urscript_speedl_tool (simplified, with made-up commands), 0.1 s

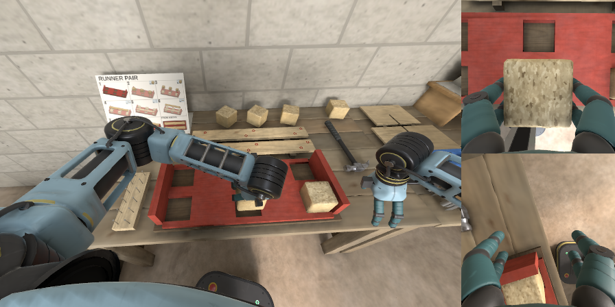R 433 472 210, 33 94 -9, -24 0 -97, 102, tips 19 -59 131, 19 59 131, -19 59 132, -19 -59 131. L 63 487 253, -4 94 34, 100 2 7, 83, tips 19 50 131, 19 -50 132, -19 -50 131, -19 50 132. Base. Head 14 49. Camera 595, 0 76 65, 100 0 0

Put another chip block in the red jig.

right: speedl(in_tool([0.000, 0.000, 0.000, 0.00, 0.00, 0.00]), a=5)
right: rq_move(22)
right: set_thumb([0.000, 0.000, 0.000])
right: set_index([0.000, 0.000, 0.000])
right: set_middle([0.000, 0.000, 0.000])
right: set_ring([0.000, 0.000, 0.000])
left: speedl(in_tool([-0.018, 0.001, 0.038, 0.00, 0.00, 0.00]), a=5)
left: rq_move(99)
left: set_thumb([0.000, 0.000, 0.000])
left: set_index([0.000, 0.000, 0.000])
left: set_middle([0.000, 0.000, 0.000])
left: set_ring([0.000, 0.000, 0.000])
set_base([0.000, 0.000, 0.00])
set_head([0.00, 0.00])
